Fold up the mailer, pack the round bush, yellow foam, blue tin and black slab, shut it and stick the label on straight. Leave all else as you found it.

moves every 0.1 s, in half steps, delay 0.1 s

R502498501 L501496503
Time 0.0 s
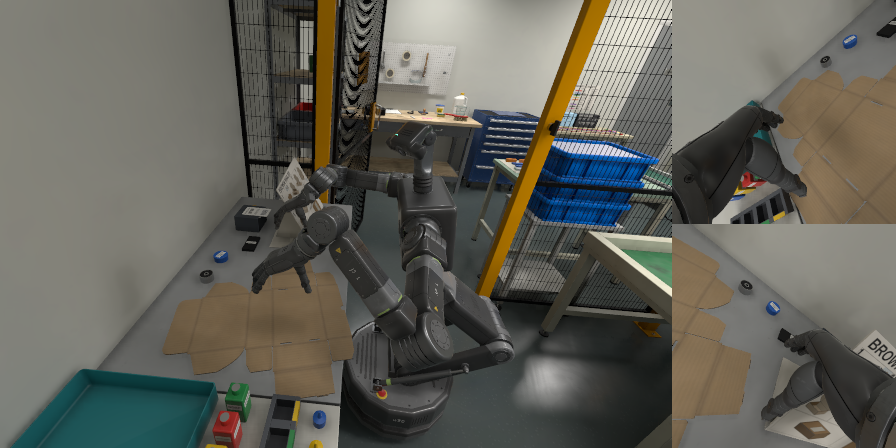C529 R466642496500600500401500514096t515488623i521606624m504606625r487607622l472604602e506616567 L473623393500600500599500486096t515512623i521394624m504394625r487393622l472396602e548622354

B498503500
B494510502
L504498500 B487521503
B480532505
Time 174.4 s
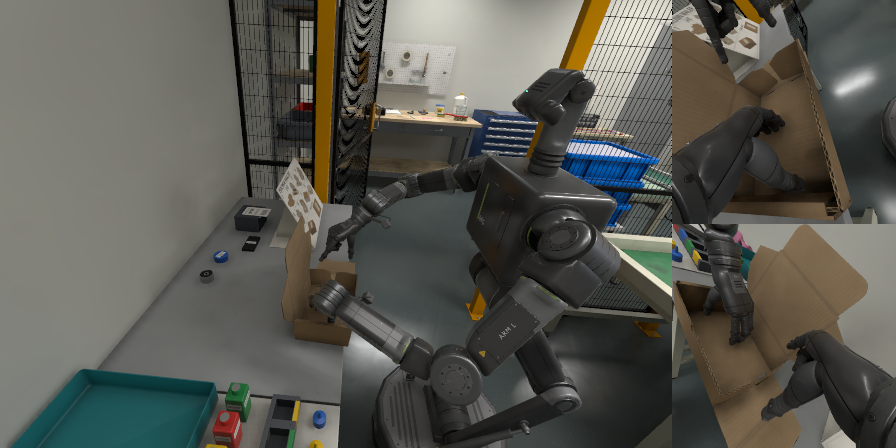C529 R507648458481598490414479454071t515488623i515605624m507544574r490540566l479539560e583612538 L501675414498600501515502401088t515505624i521402625m504404625r488401621l472402605e564635345

L503528495495500497500m498492501
Lm498491501
Lt502496501
Lm498491501
R498502502 Lm498490501
R507506523499508504500
R519512546497516510500
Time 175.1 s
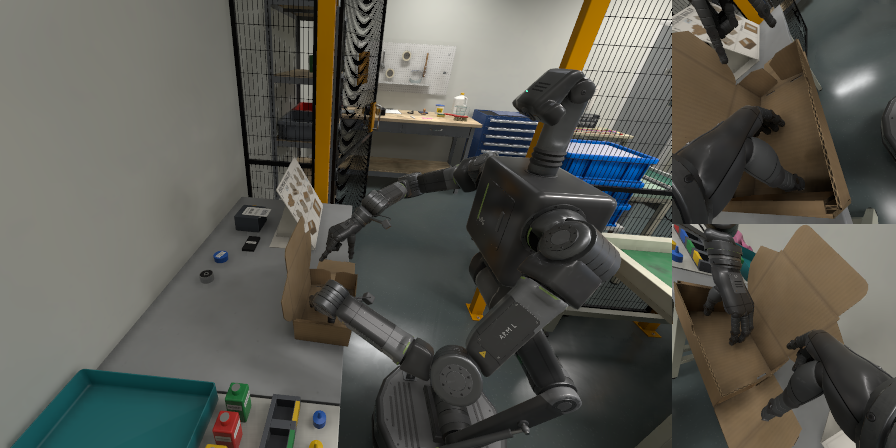C529 R507648459481598490414478454071t515488623i515605624m507544574r490540566l479539560e584612539 L501675414498600502515502401087t515505624i521402625m504403625r488401621l472402605e565635345

R530522554496524517500 Lm497490500
R537526545495526523500
R539530535494528525500e581530513 Lm497489500
R539528531494528527500 Lt502497501
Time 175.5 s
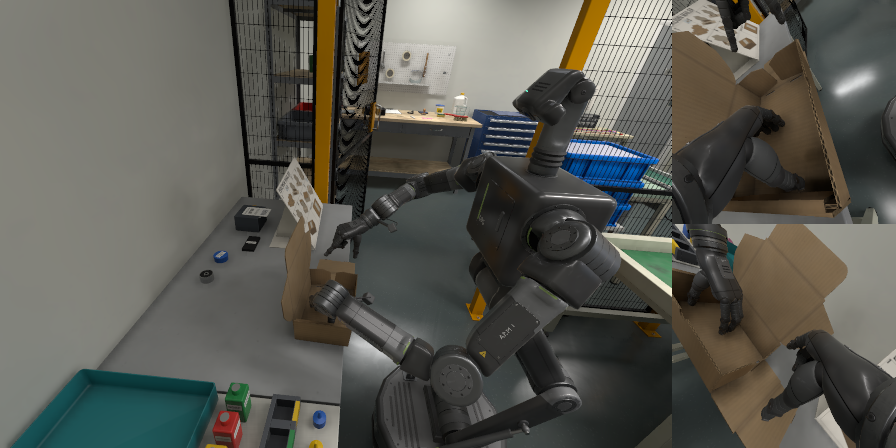C529 R512651467470595491411469467071t515488623i515605624m507544574r490540566l479539560e595614543 L501675413498600502515502401087t515504624i521402625m504403625r488401621l472402605e564635345

R537530531494530527500
R537530533496530527500
R537530533496530527500
R537530531496528527500
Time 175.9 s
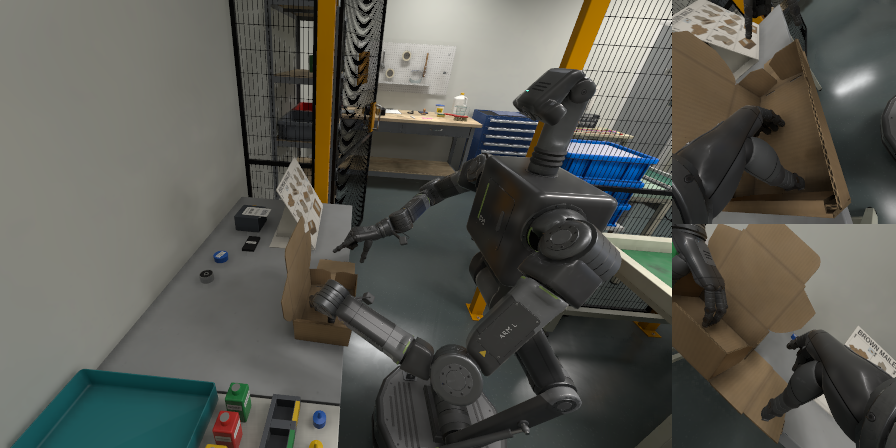C529 R520656474452587495414452486071t515488623i515605624m507544574r490540566l479539560e611621543 L501675414498600501515502401088t515504625i521402625m504402625r488401621l472402605e564635345

R533536530496526527500
R524544527498524527500e562534471 Lt502498501
R509558523499516522500
R492568517501506520500
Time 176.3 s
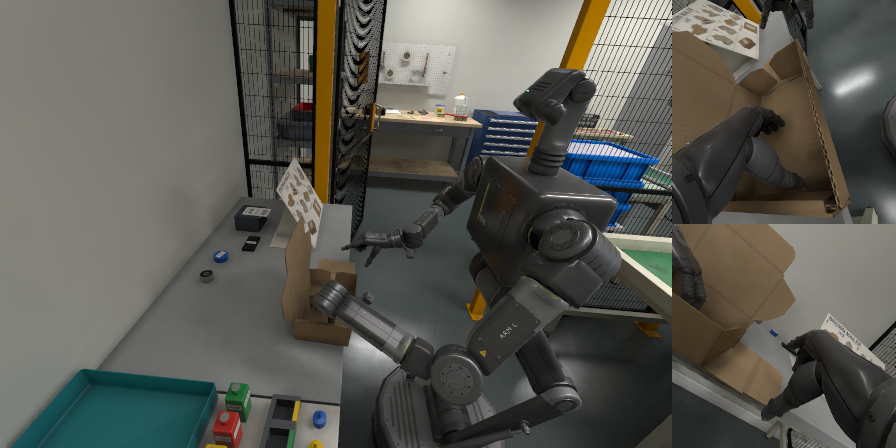C529 R527664481435576503424435503071t515488623i515605624m507544574r490540566l479539560e627630537 L501675414498600501515501401088t515504625i521402625m504402625r488401621l472402605e564635345

R471556512500500512500
R457534508501500506500 Lm499490500
R443512508500500502500 Lt502500500m499493500
R443506508 Lt501497501i500503501m500500501
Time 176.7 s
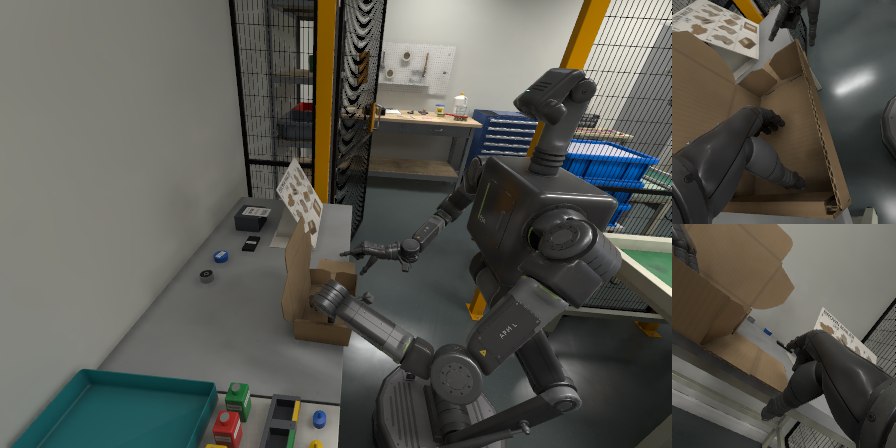C529 R523672483430571504429429504071t515488623i515605624m507544574r490540566l479539560e628633533 L501675414498600501515501401088t515504625i521402625m503401625r488401621l472402605e564635346

R458502506 Lt500492501i500505501m500503500
R480500501500500500500 Lt500490502i500506501m500504501
Lt500488502i500505501
Lt500488502
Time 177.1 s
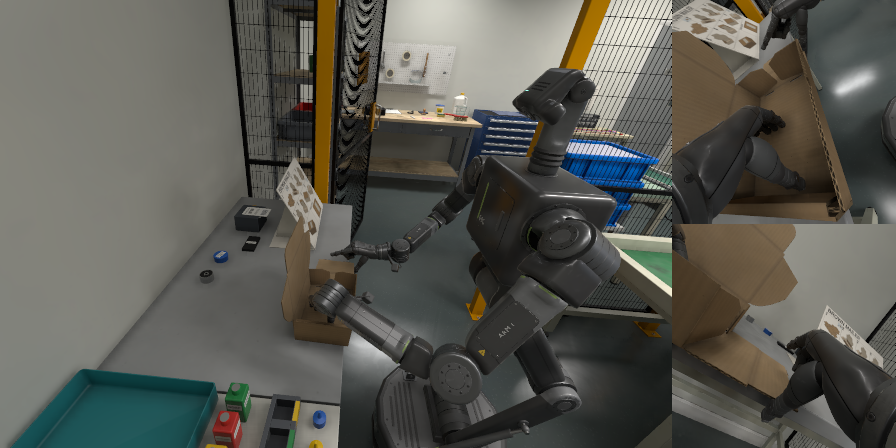C529 R515673484429571504429429504073t515486623i515605624m507544574r490540566l479539560e623635531 L501675414498600501515501401088t515505625i521404626m503402624r488401621l472402605e564635346

Rt501502501 Lt500489502i500504501
R496492499
R496472499t501503501 Lt500488502i500505501m501504501
R496454499e493484519 Lt500487502i500506501
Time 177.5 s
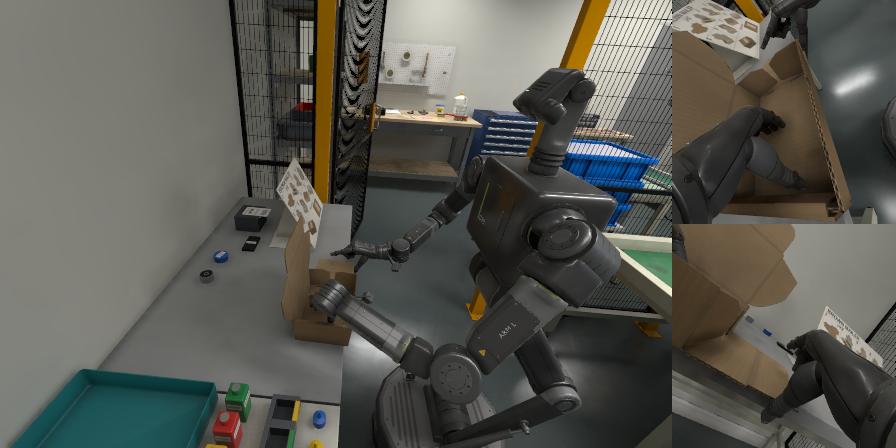C529 R515671484429571504429429504074t515486622i515605624m507544574r490540566l479539560e623635532 L501675414498600501515501401087t515505625i520404626m503402625r488401621l472402605e564635346

R495444497e491480522 Lt500486502
R495444495t500505502e491482520 Lt500485502m501505501
R495444493t500505502e490486516
R492442489e486488512
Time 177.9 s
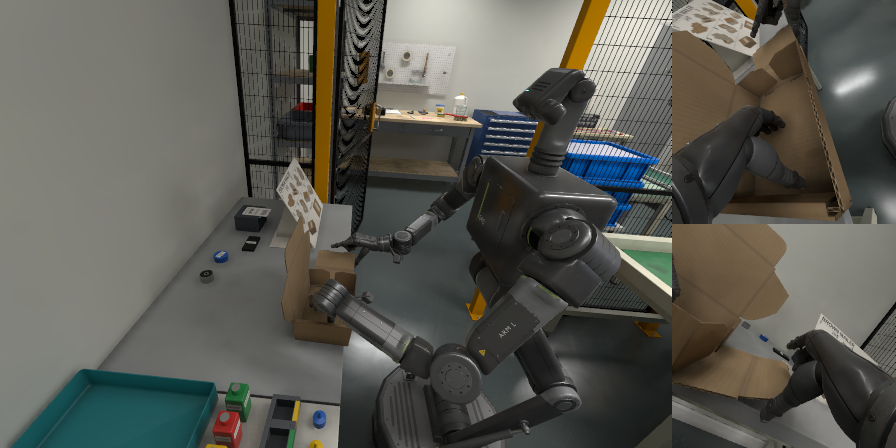C529 R515662483429571504429429504073t516487623i515605624m507544574r490540566l479539560e622632535 L501675414498600501515501401087t515504625i521404626m503401625r488401621l472402605e564635346

R491436481500500498500t499504501
R488432471501500494500
R484432460501500490500
R481436450500500488500t498506502
